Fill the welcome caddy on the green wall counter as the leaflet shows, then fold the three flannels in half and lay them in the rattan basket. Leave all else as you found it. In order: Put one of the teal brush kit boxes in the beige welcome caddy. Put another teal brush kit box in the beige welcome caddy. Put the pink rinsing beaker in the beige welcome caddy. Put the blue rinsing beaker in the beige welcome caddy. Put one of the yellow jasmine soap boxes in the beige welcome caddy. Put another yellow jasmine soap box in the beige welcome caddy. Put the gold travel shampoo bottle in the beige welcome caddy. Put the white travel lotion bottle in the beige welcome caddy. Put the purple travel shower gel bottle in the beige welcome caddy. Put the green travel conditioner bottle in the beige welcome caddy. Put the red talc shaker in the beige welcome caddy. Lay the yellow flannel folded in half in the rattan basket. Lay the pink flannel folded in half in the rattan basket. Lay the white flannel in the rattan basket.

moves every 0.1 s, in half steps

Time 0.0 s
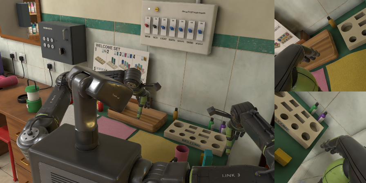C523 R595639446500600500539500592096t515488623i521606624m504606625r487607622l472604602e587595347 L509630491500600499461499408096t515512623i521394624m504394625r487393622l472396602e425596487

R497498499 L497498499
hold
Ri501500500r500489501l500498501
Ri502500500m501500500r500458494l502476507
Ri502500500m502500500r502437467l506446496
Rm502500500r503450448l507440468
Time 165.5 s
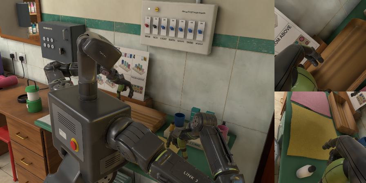C523 R542649440500600500454500589072t515488623i515605623m507543574r490540566l479539559e560625349 L483640553502600502424503435059t514490624i524416625m506416625r490460566l478461559e387604546

L428502550498510501500
L428504550499510503500
L428504550499510503500
L429506552497510502500
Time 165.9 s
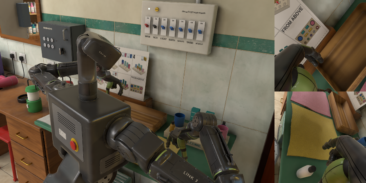C523 R541649440500600500454500589072t515488623i515605623m507543574r490540566l479539559e560625349 L467641564501600501419501441059t514490624i524416625m506416625r490460566l478461559e372605536

L429508552497510502500
L429514549
L432522545501504502500
L441526537
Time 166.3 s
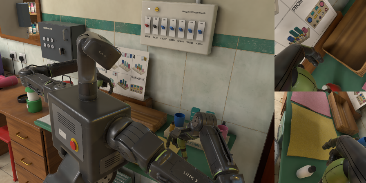C523 R541649440500600500454500589072t515488623i515605623m507543574r490540566l479539559e560625349 L451645575500600500416500446059t514490624i524416625m506416625r490460566l478461559e364605528

L457522526500500500500
L474514515
L490506507
hold
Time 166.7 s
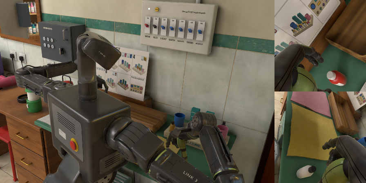C523 R541649440500600500454500589072t515488623i515605623m507543574r490540566l479539559e560625349 L445648579500600500416500446059t514490624i524416625m506416625r490460566l478461559e361605525

hold
hold
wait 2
L505498497
hold
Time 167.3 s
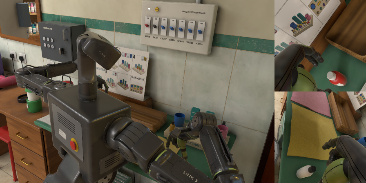C523 R541649440500600500454500589072t515488623i515605623m507543574r490540566l479539559e560625349 L445648579500600500416500446059t514490624i524416625m506416625r490460566l478461559e361605525

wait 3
Ri501500500
Ri502501500m499500508
Ri505501501m498510530
Ri507500501m499537547
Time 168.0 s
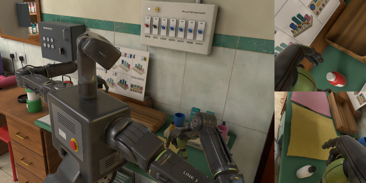C523 R541649440500600500454500589073t515488623i517606623m506544586r490540566l479539559e560625349 L445648579500600500416500446059t514490624i524416625m506416625r490460566l478461559e362605525

Ri506500501m500559539
Rm502545520
Rm502525502
Rm501511499
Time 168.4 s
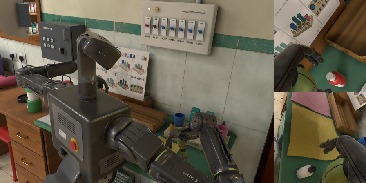C523 R541649440500600500454500589096t515488623i523605625m506599626r490540566l479539559e560625349 L445648579500600500416500446059t514490624i524416625m506416625r490460566l478461559e362605525

hold
Rt500509501i501490500m500489500
R502502499t500512501i501488500m500487500
R502504499t500515501i500488500m500488500
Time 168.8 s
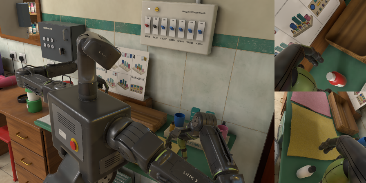C523 R541649440500600500454500589085t515496624i524595625m507595625r490540566l479539559e560625349 L445648579500600500416500446059t514490624i524416625m506416625r490460566l478461559e362605525

R502504499t500513500i500488500m500488500
R502506499t500513500i500487500m500488500
R502506499t500513500i500488500m500488500
R502506499t500512500i500488500m500488500
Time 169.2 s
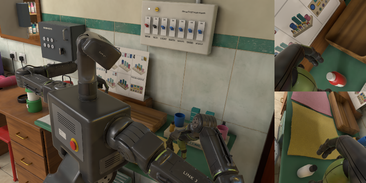C523 R542650440500600500454500589054t515512624i524580625m507581625r490540566l479539559e560625349 L445648579500600500416500446059t514490624i524416625m506416625r490460566l478461559e362605525

R502506499500498500500t500510500i500488500m500488500
R502506499t500509500i500495500m500495500
R502506499t500502500i500496500m500496500
R502506499t500503500
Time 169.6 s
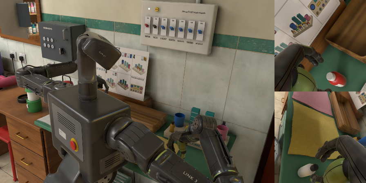C523 R542652440500600500453500588033t515523624i524570625m507571625r490540566l479539559e560625349 L445648579500600500416500446059t514490624i524416625m506416625r490460566l478461559e362605525

R502506499
R502506499m500499500
R500506500t500504499i500498499m500498499
R500506500t500501500i500499500m500499500
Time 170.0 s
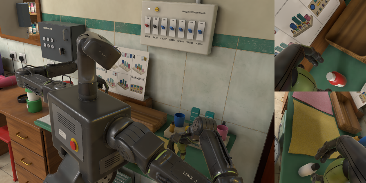C523 R542653440500600500453500588029t515525624i524568625m506568625r490540566l479539559e559625348 L445648579500600500416500446059t514490624i524416625m506416625r490460566l478461559e362605525

R500506500i500501500
R502506499i500501500
R502506499
R502504499
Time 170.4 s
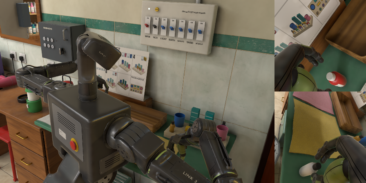C523 R542655440500600500453500588029t515525624i524568625m506568625r490540566l479539559e559626348 L445648579500600500416500446059t514490624i524416625m506416625r490460566l478461559e362605525

R500504500
hold
hold
R501500497t500504500i500498501m500497500
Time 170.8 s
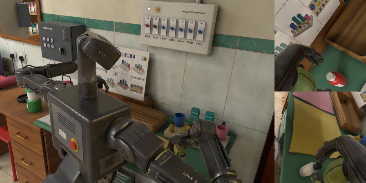C523 R542656440500600500453500588029t515525624i524568625m506568625r490540566l479539559e559626348 L445648579500600500416500446059t514490624i524416625m506416625r490460566l478461559e362605525

Rt500505500i500497501m500495500
Rt500505500i500496500m500495500
Rt500505500i500494500m500495500
Rt500504500i500494500m500495500
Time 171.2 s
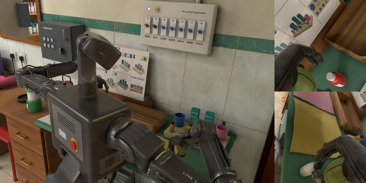C523 R542656440500600500453500588018t515531624i524564626m506562625r490540566l479539559e559625347 L445648579500600500416500446059t514490624i524416625m506416625r490460566l478461559e362605525

Rt500505500i500494500m500495500
Rt500500499m500500499
Rt500506498i499497499m500498499r500500499
Rt501512496i499496498m499495497r500500497l500500498
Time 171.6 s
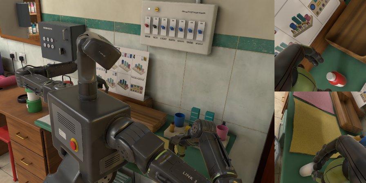C523 R542656440500600500453500588015t515531624i524560626m507561625r490540566l479539559e559625347 L445648579500600500416500446059t514490624i524416625m506416625r490460566l478461559e362605525

Rt501513497i499496498l501500497
Rt502511497r500500497
Ri499494498r500500497l501501498
Rt501510497r500500497l500500498
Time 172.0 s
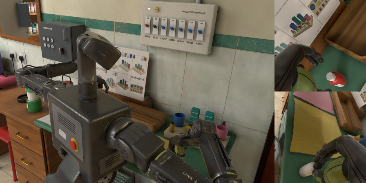C523 R542656440500600500453500588013t515533624i524561626m506561625r490540562l479540556e559625347 L445648579500600500416500446059t514490624i524416625m506416625r490460566l478461559e362605525

Rr500500497l500500498
Rr500500497l500500498
Rm500494498l500501498
Rt501511497r500501498l500501498
Ri498493498l500501498
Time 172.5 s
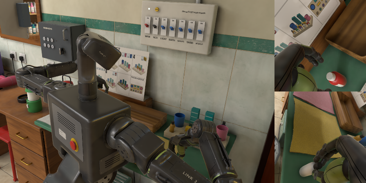C523 R542656440500600500453500588013t515533624i524561625m506560625r491541558l479541553e559625347 L445648579500600500416500446059t514490624i524416625m506416625r490460566l478461559e362605525

Rr499501498
Rl500501499
R501500502t501512496r499501499l500501499
hold
Rt501513496r500502499
